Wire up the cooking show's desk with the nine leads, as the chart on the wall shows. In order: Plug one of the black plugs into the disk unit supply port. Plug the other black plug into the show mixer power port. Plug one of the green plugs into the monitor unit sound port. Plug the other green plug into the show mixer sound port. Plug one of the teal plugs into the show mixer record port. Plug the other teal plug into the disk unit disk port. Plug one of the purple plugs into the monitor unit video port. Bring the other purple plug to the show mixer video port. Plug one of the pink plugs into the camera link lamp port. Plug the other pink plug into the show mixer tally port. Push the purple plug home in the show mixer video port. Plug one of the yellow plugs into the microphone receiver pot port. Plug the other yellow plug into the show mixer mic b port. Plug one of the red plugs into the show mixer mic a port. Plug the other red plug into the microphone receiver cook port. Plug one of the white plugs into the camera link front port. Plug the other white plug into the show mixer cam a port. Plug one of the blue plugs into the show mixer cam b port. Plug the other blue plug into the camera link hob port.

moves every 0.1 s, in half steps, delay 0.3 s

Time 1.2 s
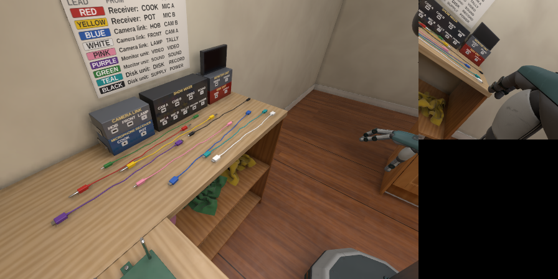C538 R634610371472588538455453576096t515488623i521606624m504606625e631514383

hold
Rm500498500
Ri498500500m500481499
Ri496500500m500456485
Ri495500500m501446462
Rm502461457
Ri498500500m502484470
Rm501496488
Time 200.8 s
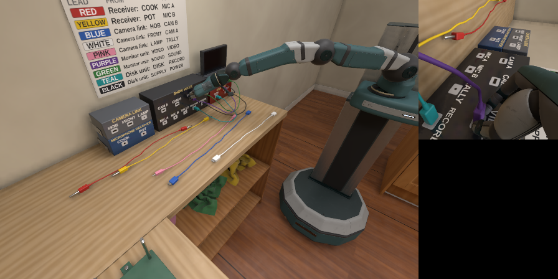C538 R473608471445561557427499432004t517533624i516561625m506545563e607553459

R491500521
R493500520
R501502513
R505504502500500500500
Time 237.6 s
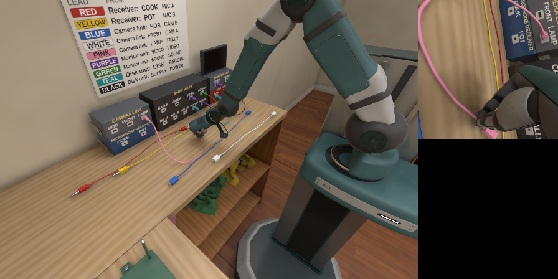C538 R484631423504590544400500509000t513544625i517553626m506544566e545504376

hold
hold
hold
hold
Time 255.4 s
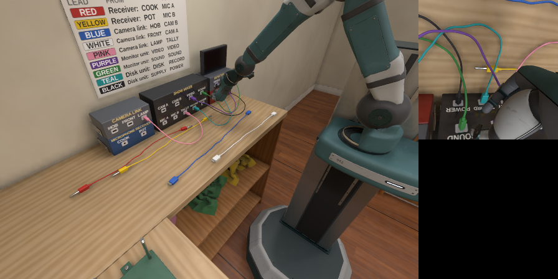C538 R502599471458529586468584456011t516528624i515566625m507544574e577495396

B428500499
B428500499
B428500499
B428500499
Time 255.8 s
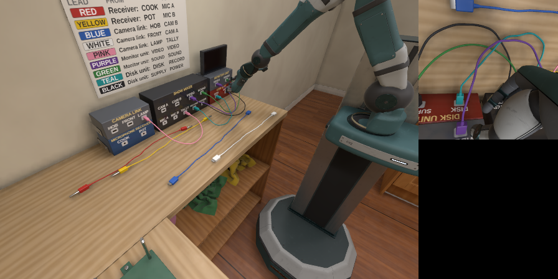C538 R522599493458529586468584456011t516528624i515566625m507544574e596495418

B429500499
B432500499
B435500499
B438500499
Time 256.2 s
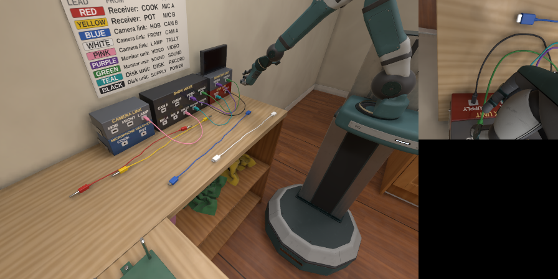C538 R543599517459529586468584456011t516528624i515566625m507544574e617495441

B443500499
B448500499
B454500499
B459500499
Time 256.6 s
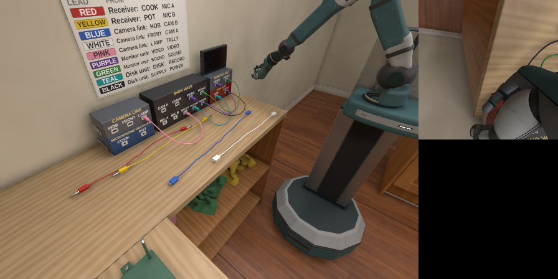C538 R562599538459529586468584456011t516528624i515566625m507544574e636495462

B466500499
B473500500
B481500500
B488500500
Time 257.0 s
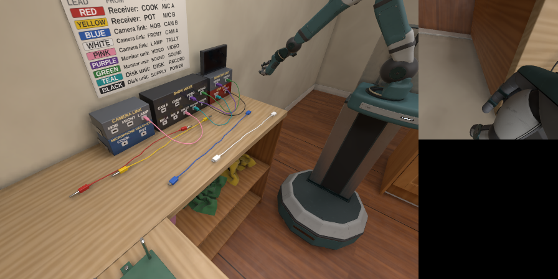C538 R575599553459529586468584456011t516528624i515566625m507544574e650495478

hold
hold
hold
hold
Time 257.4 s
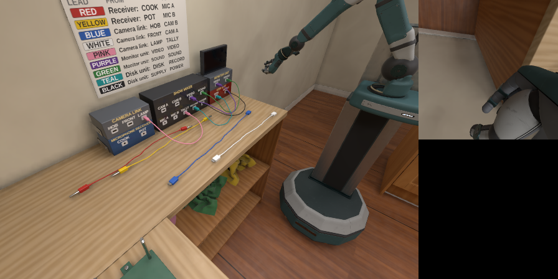C538 R580599558459529586468584456011t516528624i515566625m507544574e656495485

hold
R478500476498500505500t499496500i500504500
R455500451496498512500
R436502431494498517500t500497500
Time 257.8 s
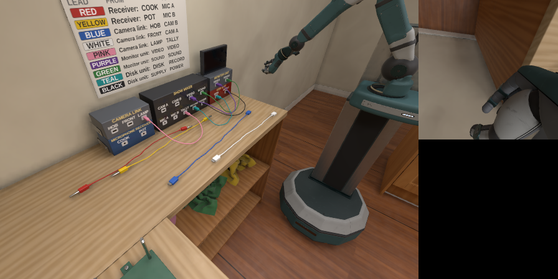C538 R580599558459529587468584456011t516528624i515566625m507544574e656495485

R422502417491496521500t500499500
R415500409489496521500
R413500405487496522500
R413500403487496522500
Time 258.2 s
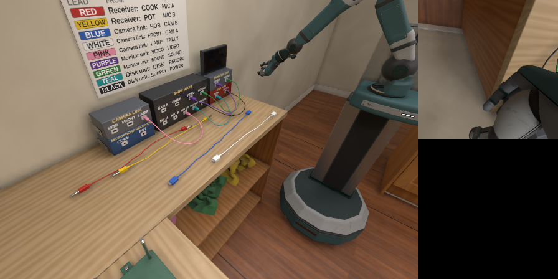C538 R570599547456528585460579453017t515524624i515569625m507544574e653496482

R413500403485494523500
R413502403485496521500
R413500403482496520500
R413500403482496520500
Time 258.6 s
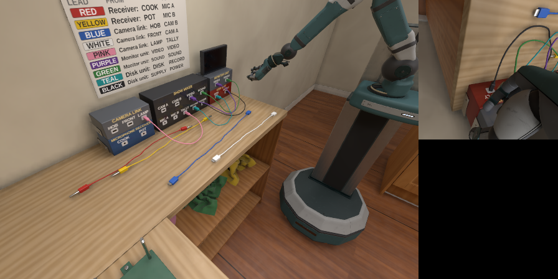C538 R552599528449528581450567445017t515524624i515569625m507544574e646498477

R413500403480496521500
R413500403480496521500
R414500403479496519500
R414500403477496518500
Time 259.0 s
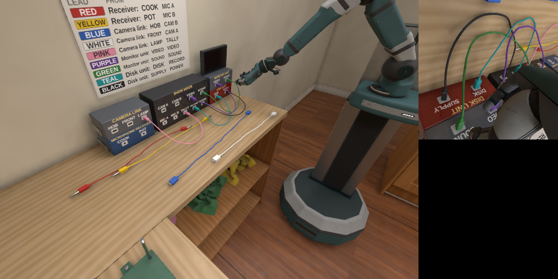C538 R533600509443530576442551436017t515524624i515570625m507544574e638502471

R414500403477496518500
R413500403477496518500
R414500403474496517500
R414500403474496515500
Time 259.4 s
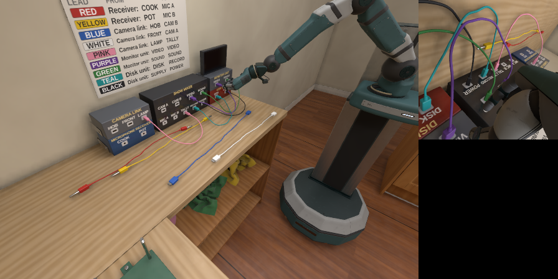C538 R515600489437534570438532428017t515524624i515570625m507544574e630509465

R418500406475496514500
R432500421479498513500
R452500444485498510500
R474498467491498506500
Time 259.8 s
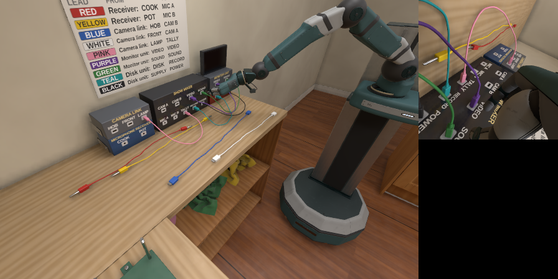C538 R496600470432539562437511423017t515524624i515570625m507544574e621519459

hold
hold
hold
R494506502
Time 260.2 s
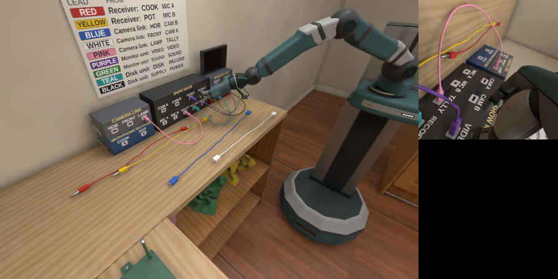C538 R487600460429541557437500422017t515524624i515570625m507544574e616528454

R487512510500502500500
R479518517
R475520518500502500500
R473522519500502500500
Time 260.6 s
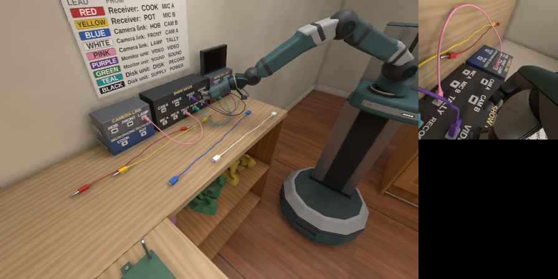C538 R486601460429541557437500422017t515524624i515570625m507544574e616528454

R474520521500502500500
R474520521500502500500
R474518521501502502500
R479514517501502502500
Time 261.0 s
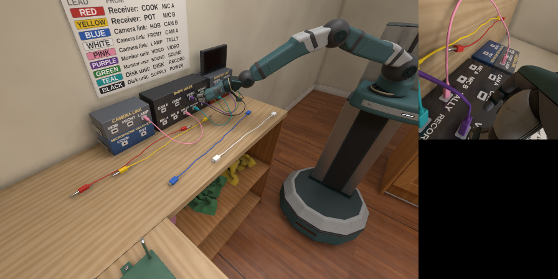C538 R481605465430541559436500424017t515524624i515570625m507544574e612536456

R484508513
hold
R498502501
R500500500498500501500
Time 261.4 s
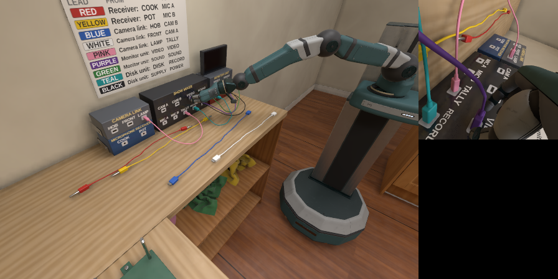C538 R476609469431541560434500425017t515524624i515570625m507544574e609544457

Rt500505500i500495500
R500500500500500500500
Rt500505500i500495500
Rt500504500i500495500
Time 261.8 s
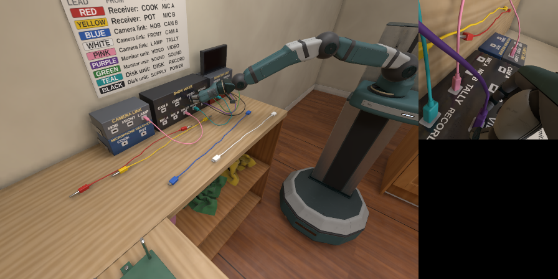C538 R475609469431541560434500425017t515524624i515569625m507544574e609546458

Rt500504500i500495500
Rt500499500i501495500
Rt500502499i500497499
Rt501507498i501493498m500500498
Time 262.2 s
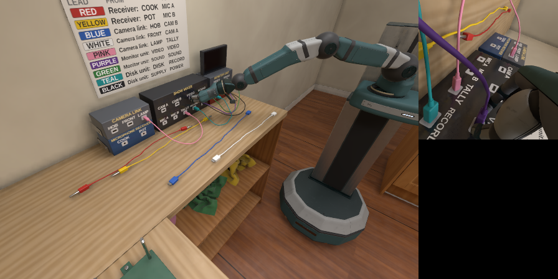C538 R475609469431541560434500425008t515530624i515563626m507544574e609546458

Rt501513496i501490496m500500497
Rm500500497
Rt501512497i502489497m500500497
Ri502489497m500500497
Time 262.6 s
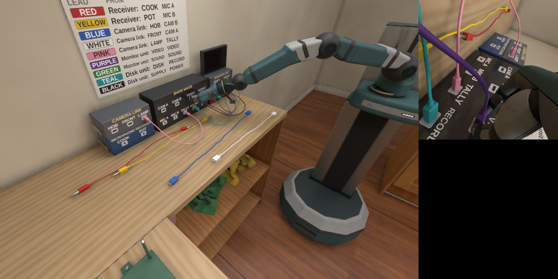C538 R475609469431541560434500425007t515530624i515561625m507544573e609546458

Rm500500497
Rm500500497
hold
Rm500500497
hold
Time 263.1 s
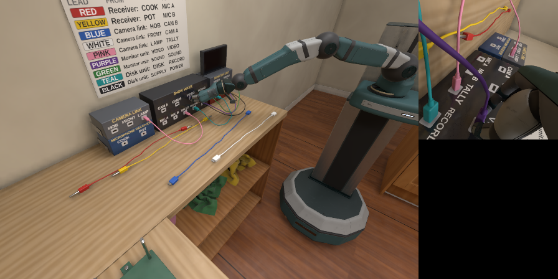C538 R475609469431541560434500425006t515531624i516561625m507544568e609546458

Rm500500497
R501498502
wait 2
R499500503t501514496i502485495m500501500
R498500505t502524491i504476490
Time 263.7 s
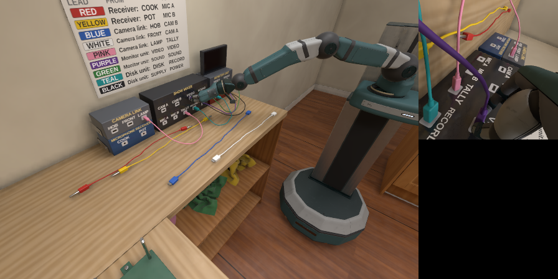C538 R475609469431541560434500425006t515531624i516561625m507544564e609546458

R497498508500502500500t503530487i505470485
R495496510i506470485
R494498513t503530487
R492500518500502500500m500500499
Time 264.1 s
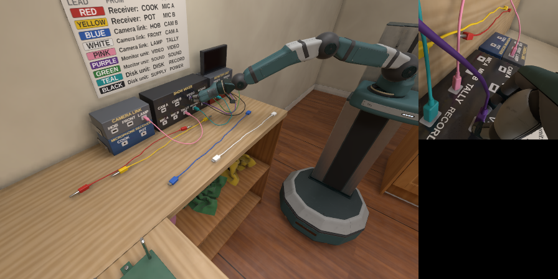C538 R475609470432541560434500425005t516532624i516561625m507545563e609547458

R490504519
R488504520
R487504516
hold
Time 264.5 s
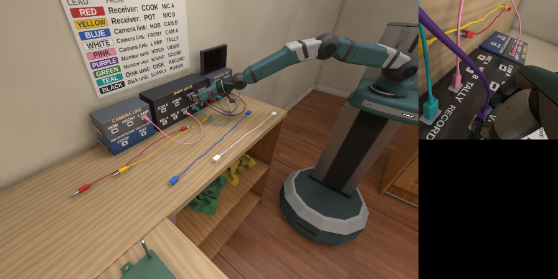C538 R475609470432541561433500425005t516532624i516560625m507545563e609547458

R488502513
R488500513
R495500509
R501502504
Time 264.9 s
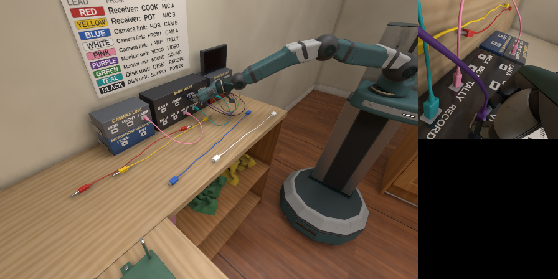C538 R474609471432541561433500426005t517532624i516560625m507545562e608549458

R501502502
R501500502500500500500
hold
R500500504
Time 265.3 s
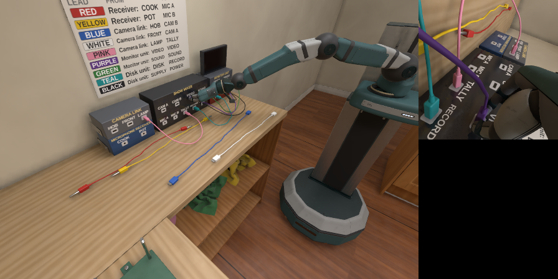C538 R475609471432541561433500425005t516532624i516561625m507545562e609547458

Rt502523491i504477490
Rt500508498i501492498
Rt500499500i498501500
Rt499497500i495503499
Rt500495500i499504500
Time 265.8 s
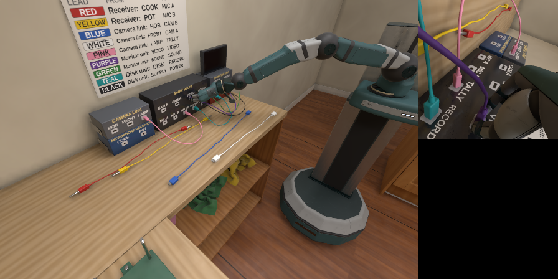C538 R475609471432541561433500425005t517532624i518561625m507545562e609547458

Rt500493500i499506500m500499505
Rt499495500i499506500m500498507
Ri499503500m499499508
R503498497m499500506
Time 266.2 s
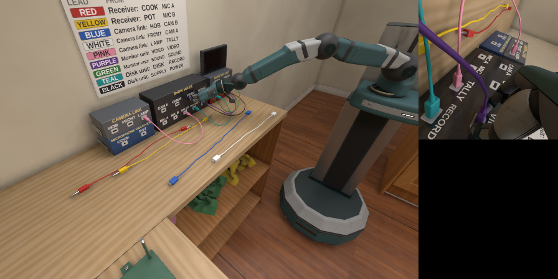C538 R475609471432541561433500425010t516529624i516565625m507545562e609547458

R518490485500498500500i500499500m500500502
R535478469500496500500m500500502
R553466455500494500500m500500502
R563460447500492500500
